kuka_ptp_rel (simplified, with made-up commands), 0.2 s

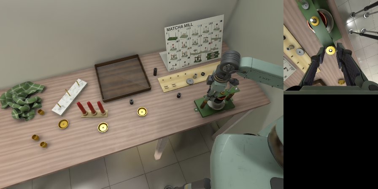R joints 58 118 -63 127 -52 93 169, 528 94 163, 0 -1 -100, -100 3 0, 32. Torso joints 612. Base. Camera 30 364 941, 50 8 -86, 14 -99 -1

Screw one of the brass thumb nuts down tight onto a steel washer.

PTP_REL {A1 -0.66, A2 -1.18, A3 0.29, A4 0.04, A5 -0.67, A6 0.98, A7 -4.39}
